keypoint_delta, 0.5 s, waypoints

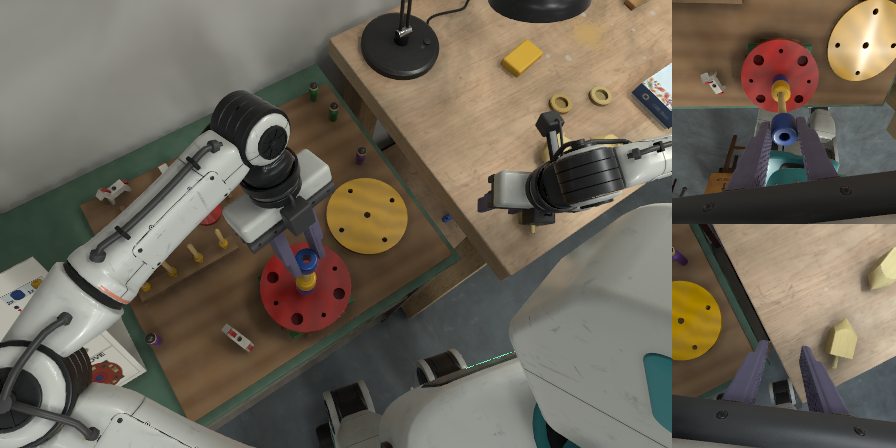R 325 718 305, 1 97 26, 100 0 -3, 42. L -1 653 186, 22 95 -24, 75 0 67, 33. Base. Camera 871, 6 94 35, 100 -7 0

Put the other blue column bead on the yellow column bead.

L499512499493500494508500507 B500500500
